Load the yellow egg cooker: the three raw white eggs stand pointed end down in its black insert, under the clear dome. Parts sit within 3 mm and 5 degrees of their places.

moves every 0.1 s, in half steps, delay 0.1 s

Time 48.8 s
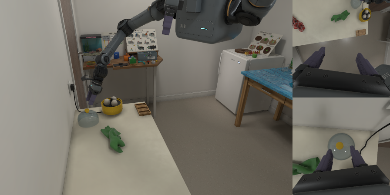C526 R402658543461589478452501588053e463552609 L519534473485597518509484598094e584467409

R495516494503502497500
hold
R499502498
hold
R500500500
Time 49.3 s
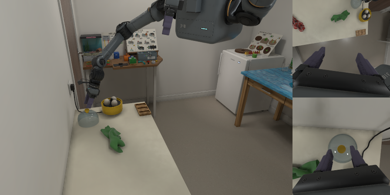C526 R401661541463591480453500588053e462554606 L519534473485597518509484598094e584467409

hold
R500506500
R496514498
R495522497
R495528494
R496530495
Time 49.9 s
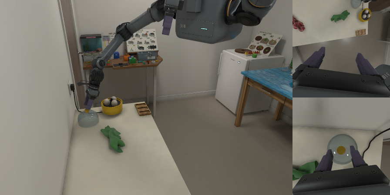C526 R400665541463591480453500588053e462557603 L519534473485597518509484598094e584467409

R495528497
R494520499
R499512498
R500506500
hold
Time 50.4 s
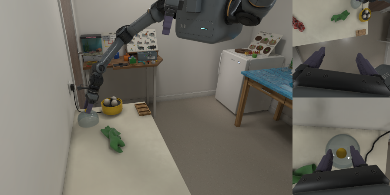C526 R399670540463591480453500588053e463560600 L519534473485597518509484598094e584467409

hold
R500500500500500500460
R500500500500500500460
R500500500500500500460
R500500500500500500460
R500500500500500500466
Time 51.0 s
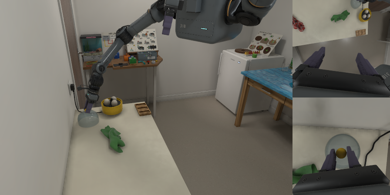C526 R399671540463591480453500588029e463560600 L519534473485597518509484598094e584467409

hold
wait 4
R500492500
R501482502
R502464506500504500500
R508448509500510500500
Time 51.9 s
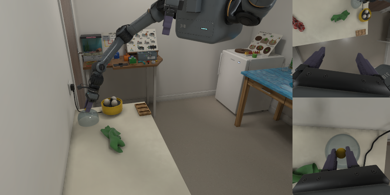C526 R399668540463591480453500588029e463559601 L519534473485597518509484598094e584467409

R518430519500514500500
R528420531500518500500
R542420548500524500500e505438563
R557426559500528500500
R567442569500528500500
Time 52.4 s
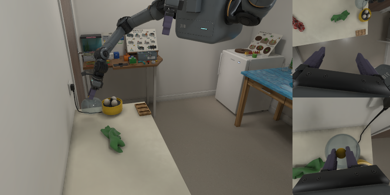C526 R409645551459590488473500596029e464543619 L519534473485597518509483598094e584467409

R575460578502528499500
R577480581500528497500
R575498578499526498500
R565516566500522500500
R550528552500516500500
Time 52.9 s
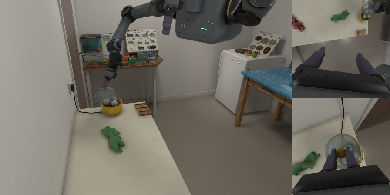C526 R429641572457590499497500600029e470529632 L519534473485597518509483598094e584467409

R531532534502512499500
R518530522
R509524508500502500500
R503514503
R499506498
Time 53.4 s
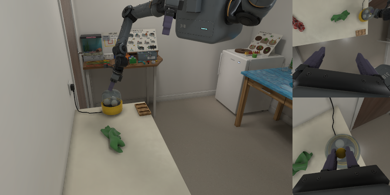C526 R434648577458591501503500600029e471530632 L519534473485597518509484598094e584467409

hold
hold
hold
R500506500
R500514500
R500518500
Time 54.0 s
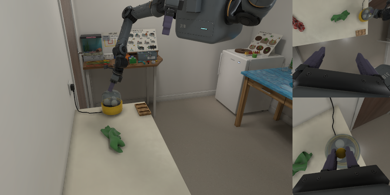C526 R434650577458591501503500600029e471532632 L519534473485597518509484598094e584467409

R500516500
R500514500
R501512502
R500510500
R500508500
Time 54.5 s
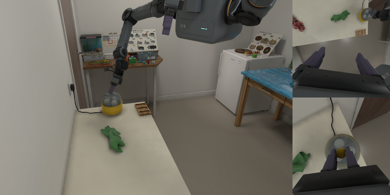C526 R434654577458591501503500600029e471535631 L519534473485597518509484598094e584467409

hold
hold
R498500501500500500518
hold
R500500500
hold
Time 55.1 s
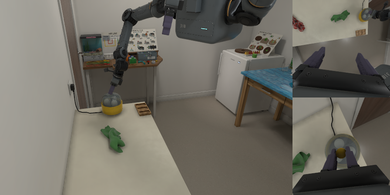C526 R434655577458591501503500600029e471535631 L519534473485597518509484598094e584467409

hold
hold
hold
hold
R500494500500500500540
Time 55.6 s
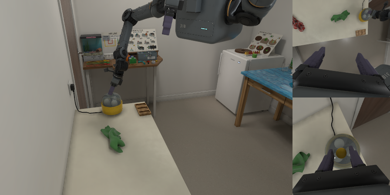C526 R434655577458591501503500600047e471535631 L519534473485597518509484598094e584467409

R503486500500500500540
R507470499500502500533
R513454500
R517438499
R520426499
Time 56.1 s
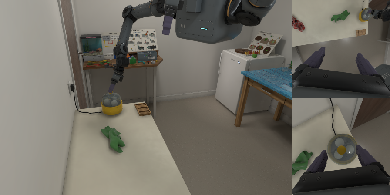C526 R437644577458591501504500600087e472527634 L519534473485597518509484598094e584467409

R520428499
R518438500
R514454499
R510472500
R504488499
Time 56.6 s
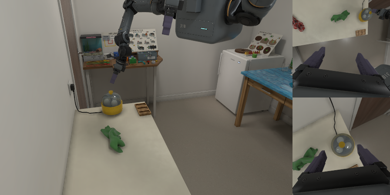C526 R441629577458591501504500600094e474517637 L519534473485597518509484598094e584467409

hold
hold
hold
hold
hold
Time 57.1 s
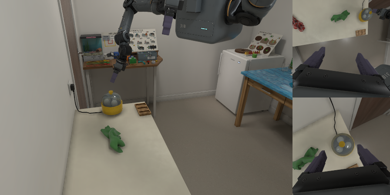C526 R441629577458591501504500600094e474516637 L519534473485597518509484598094e584467409

hold
hold
hold
hold
hold
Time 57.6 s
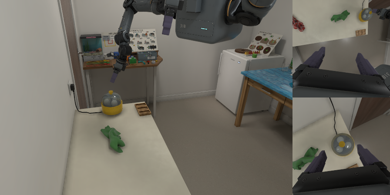C526 R441629577458591501504500600094e474516637 L519534473485597518509484598094e584467409

done
